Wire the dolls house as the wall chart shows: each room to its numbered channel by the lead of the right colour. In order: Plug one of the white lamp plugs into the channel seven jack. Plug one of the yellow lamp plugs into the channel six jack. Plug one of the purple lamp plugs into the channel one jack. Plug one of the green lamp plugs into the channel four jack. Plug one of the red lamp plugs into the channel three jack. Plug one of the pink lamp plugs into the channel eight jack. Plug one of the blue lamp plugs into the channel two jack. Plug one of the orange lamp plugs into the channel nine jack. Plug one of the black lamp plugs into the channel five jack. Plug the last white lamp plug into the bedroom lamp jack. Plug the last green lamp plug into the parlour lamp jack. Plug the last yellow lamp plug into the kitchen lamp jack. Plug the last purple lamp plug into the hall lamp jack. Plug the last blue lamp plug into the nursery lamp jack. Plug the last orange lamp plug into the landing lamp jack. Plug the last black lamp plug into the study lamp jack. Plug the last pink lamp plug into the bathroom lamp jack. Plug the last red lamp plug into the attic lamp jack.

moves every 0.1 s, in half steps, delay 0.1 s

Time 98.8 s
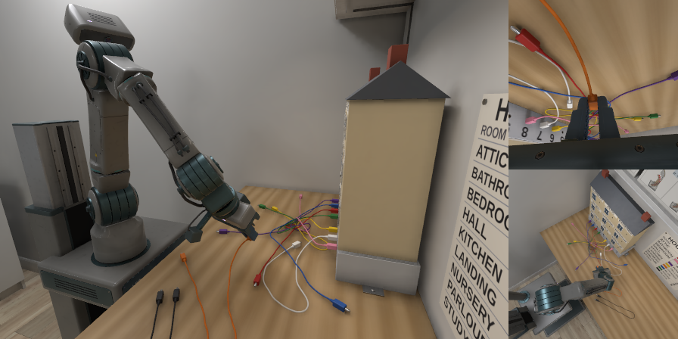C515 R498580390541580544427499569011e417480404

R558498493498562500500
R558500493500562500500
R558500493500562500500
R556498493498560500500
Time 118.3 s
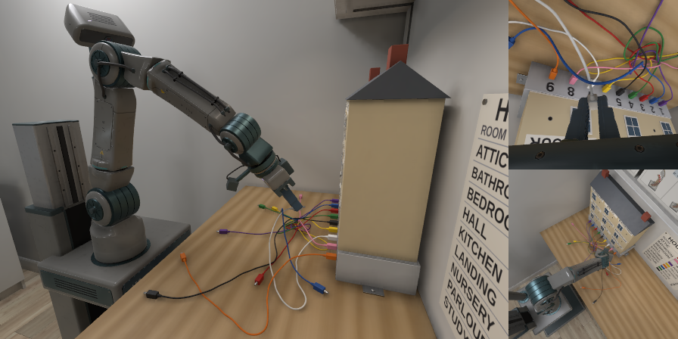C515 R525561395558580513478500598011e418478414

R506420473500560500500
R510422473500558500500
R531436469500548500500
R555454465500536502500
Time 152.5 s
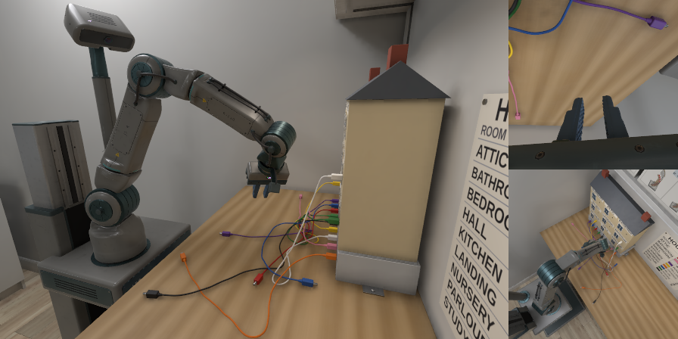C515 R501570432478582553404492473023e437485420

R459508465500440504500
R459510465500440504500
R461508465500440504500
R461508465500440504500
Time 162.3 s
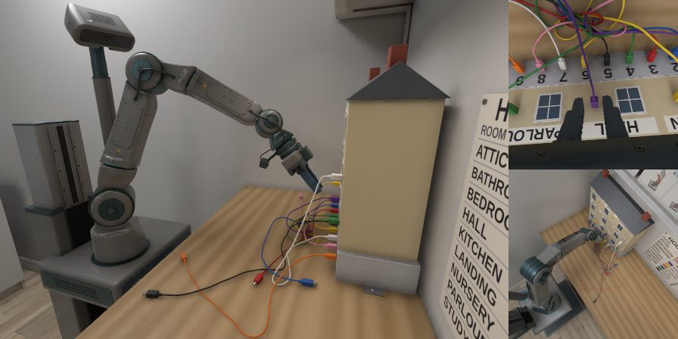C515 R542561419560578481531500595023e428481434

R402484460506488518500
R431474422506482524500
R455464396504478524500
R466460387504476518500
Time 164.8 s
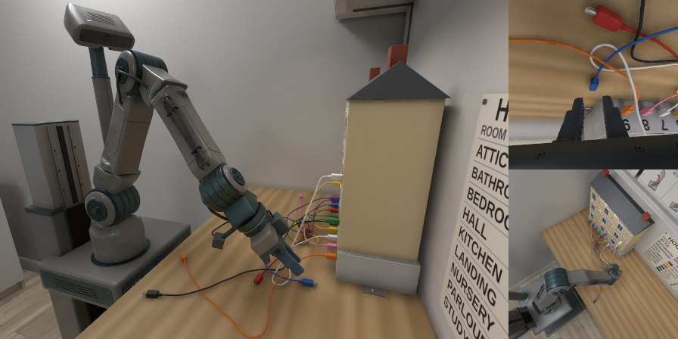C515 R521584364563577502497500600023e434484410

R512526503501528508500
R518532500501522506500
R520534498
R520528498
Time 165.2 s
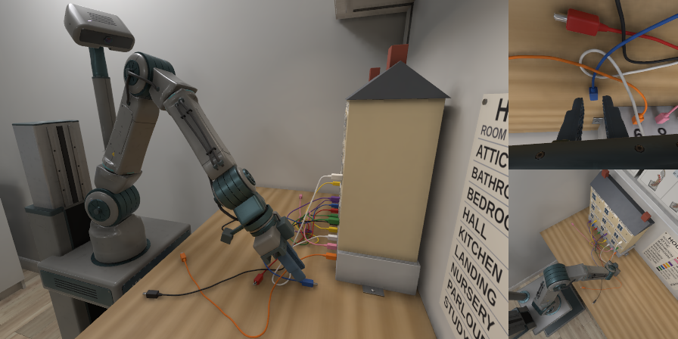C515 R524589365558581491516500599023e437485413

R512516497
R504506498500502500500
hold
R498498502500500500477
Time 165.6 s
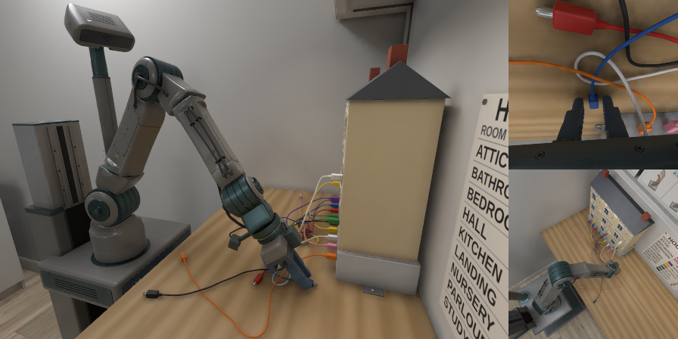C515 R527593365558581490518500598023e441488412

R500498500
R500500500
hold
hold
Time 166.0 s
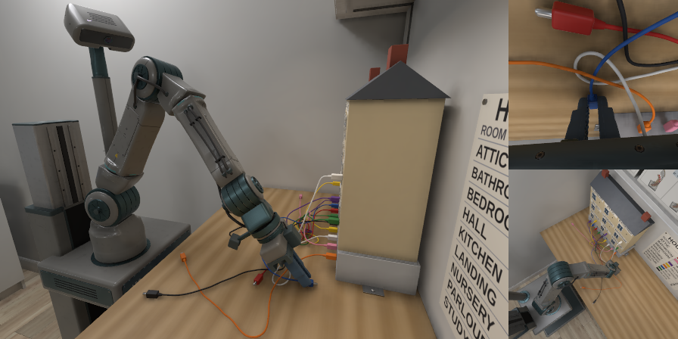C515 R526593365558581490518500598011e441488413

hold
R494476501
R486450501
R478420504
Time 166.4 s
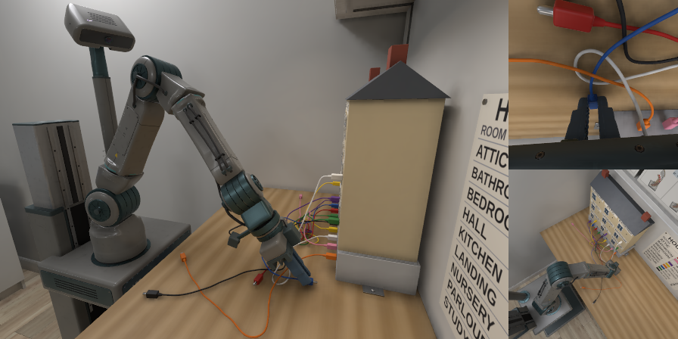C515 R526590365558581490518500598011e440487413

R477404508
R475388508
R471378511
R469372515
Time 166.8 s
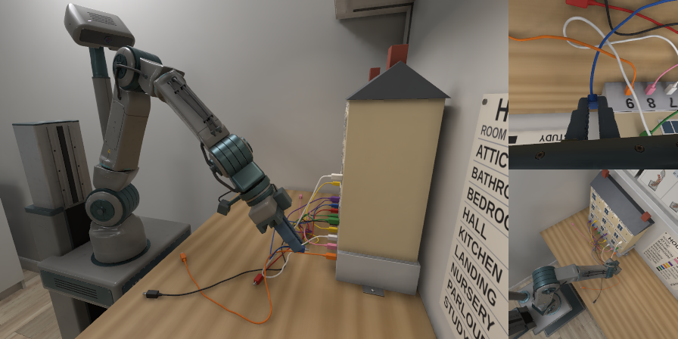C515 R521570366558581490518500598011e428481419

R468374525
R466386547
R464402573498500498500
R466420597
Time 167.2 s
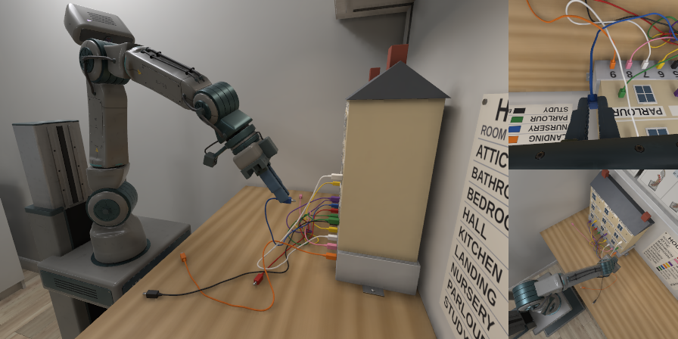C515 R514545374558581490518500598011e408476420

R469434611500502498500
R480440618
R488440619500502498500
R502436618500502498500
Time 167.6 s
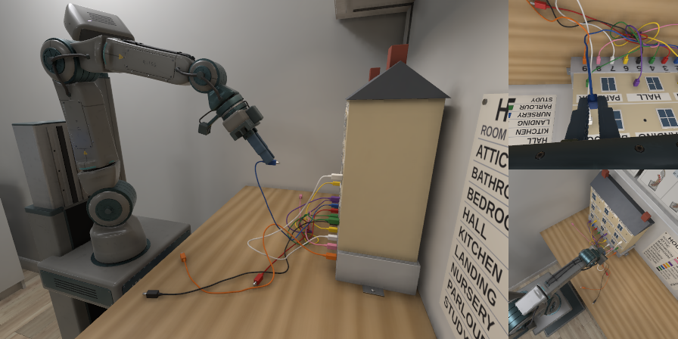C515 R508531396559580488519500598011e388475417

R512436617500504498500
R526436614500504498500
R538436611500504498500
R549436604500506498500
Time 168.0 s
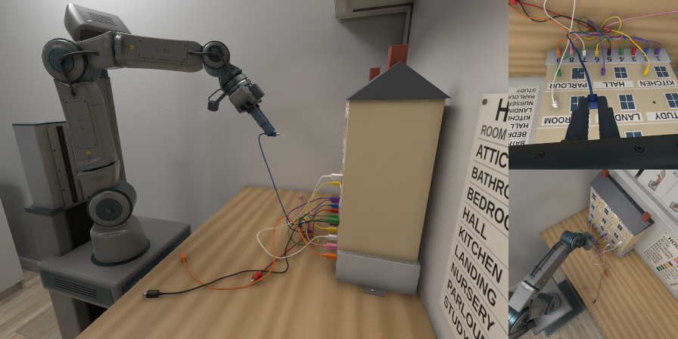C515 R511518420560579486522500598011e388475419

R561438599500506496500
R572438594500506496500
R582440589500506496500
R591446580500506498500
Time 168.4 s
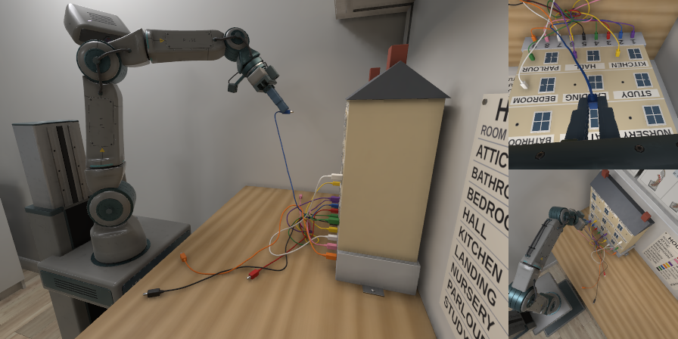C515 R524505440561578483527500596011e403475426

R595460572500506496500e616532562
R589508553500506496500
R579558531
R578578499
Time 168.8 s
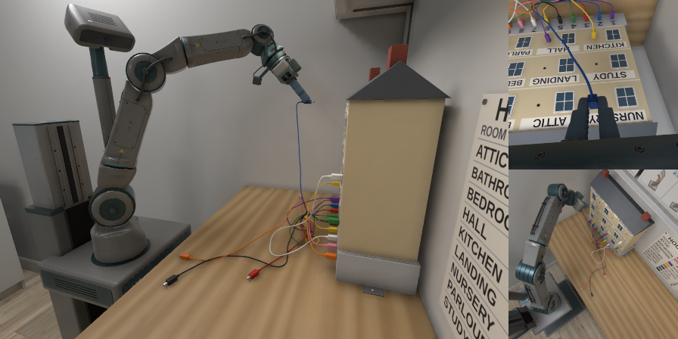C515 R542502453561577480531500595011e425481437

R578568479
R568544476
R553520481
R527504490
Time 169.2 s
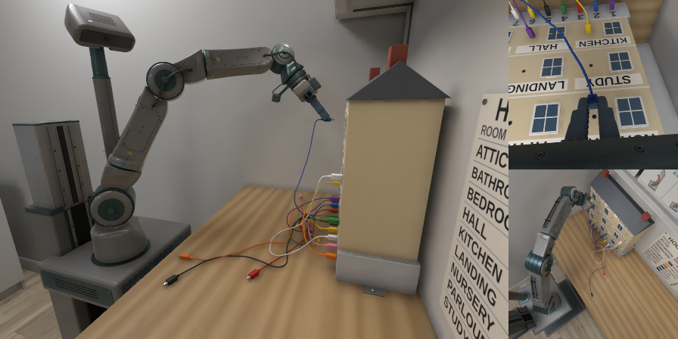C515 R557514450561577480531500595011e437486440

R510500495
hold
hold
hold
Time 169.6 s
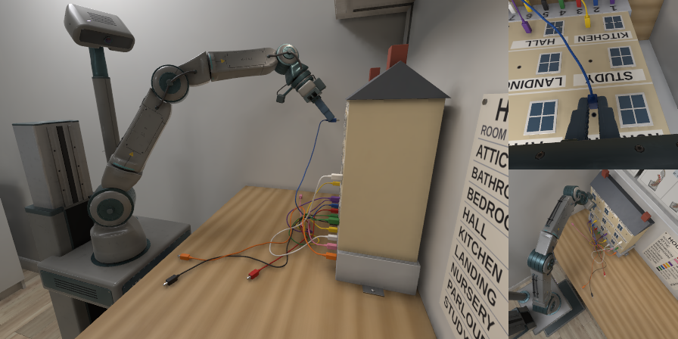C515 R560514450561576480531500595011e440488440

R510492495
R517488490
R521492490
R519500492
R518500494
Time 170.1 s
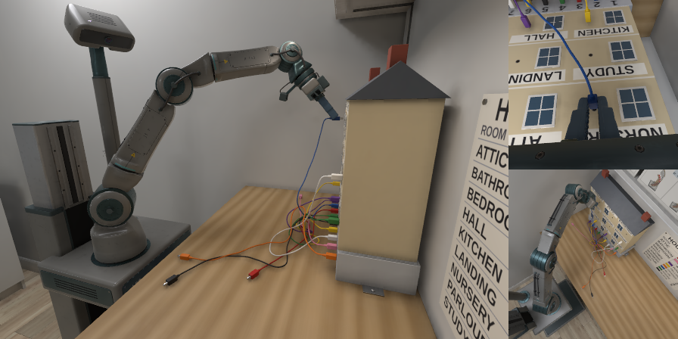C515 R562512448561577480531500595011e444490440

R517502492
R523500492
R527500492
R525500492
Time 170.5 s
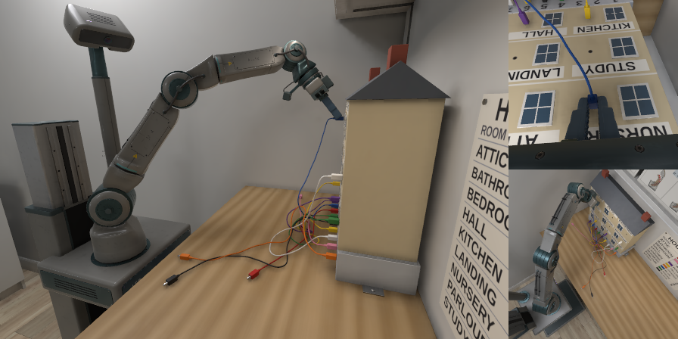C515 R565512448560577480531500595011e448493440

R518500494500500496500
hold
hold
hold
R508500499
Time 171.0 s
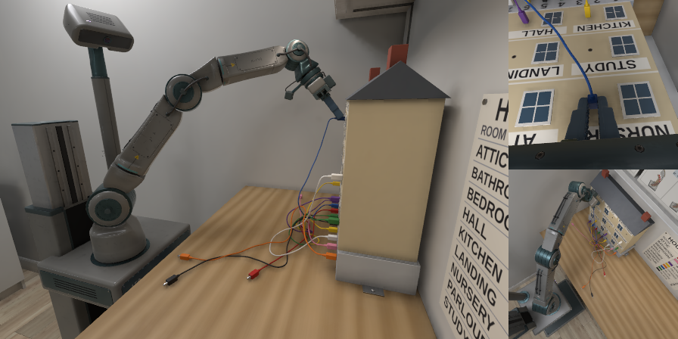C515 R566513447559578480531500595011e450494440

R498500502
R496500502
hold
hold
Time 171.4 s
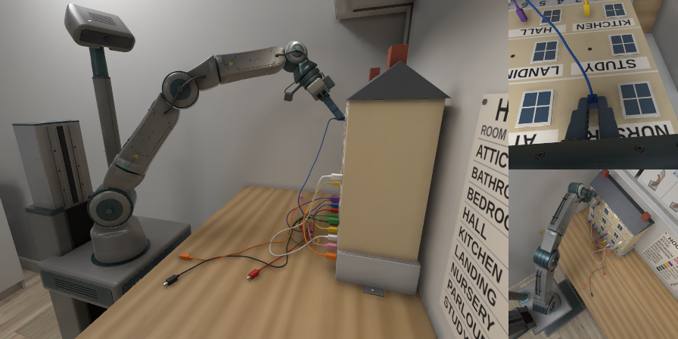C515 R566513447561576480531500595011e447492440

R498498498500500500512
R498498500
hold
hold
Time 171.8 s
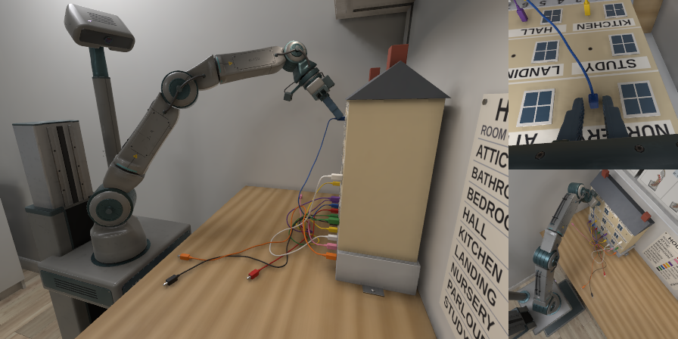C515 R565512447561576480531500595023e447492440

R498498500
R484484503
R463472509
R428474522
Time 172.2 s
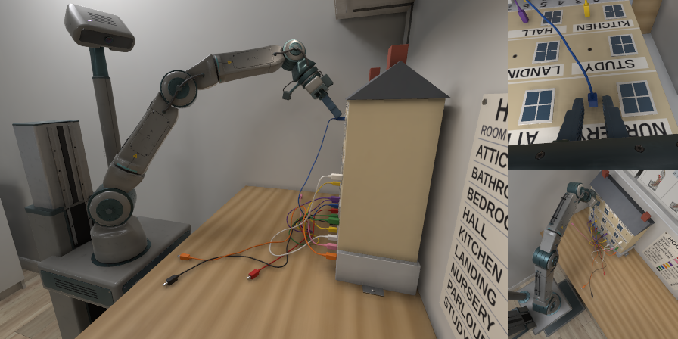C515 R563511448561576480531500595023e446491440

R396488531500502502500
R378506527500512504500
R372522511501524506500
R382536486503540510500
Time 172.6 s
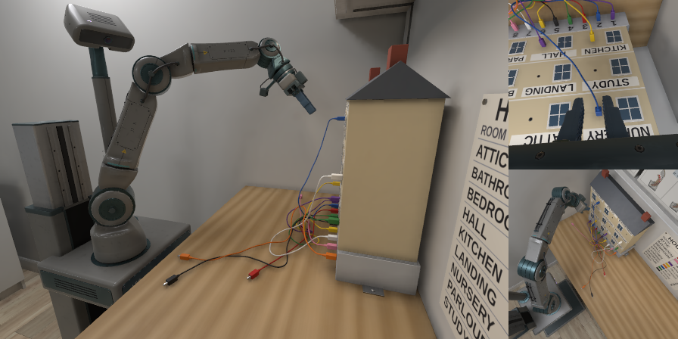C515 R542509453559577477536500593023e429482439

R391544467505552512500
R396550459505560514500
R396550459507562513500
R394548459509564511500
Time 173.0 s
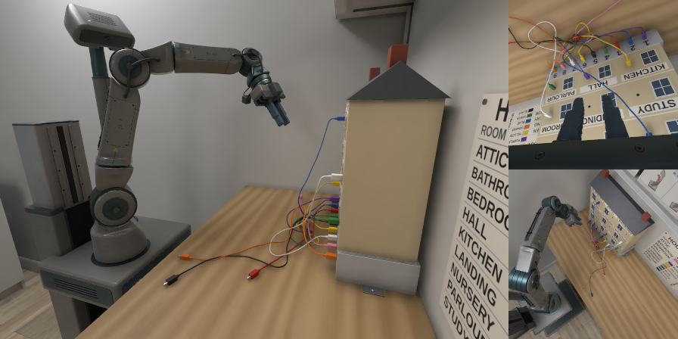C515 R520519447543582462566500575023e415478436

R396550457509564511500
R402550456509564509500
R406550456509566507500
R412548455509566507500
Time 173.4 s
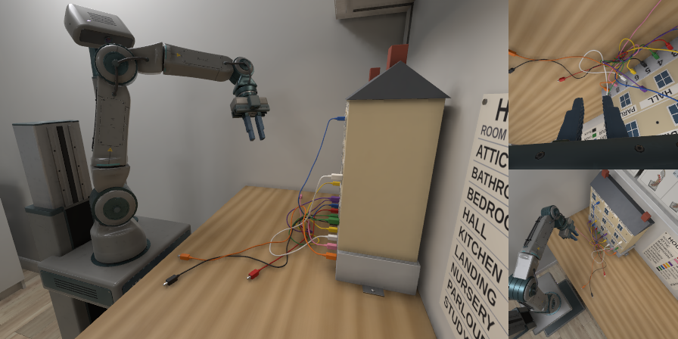C515 R499529439519587454592501539023e408476431

R418548455506564505500
R424548454504564504500
R430548452504564504500
R435548449502564502500
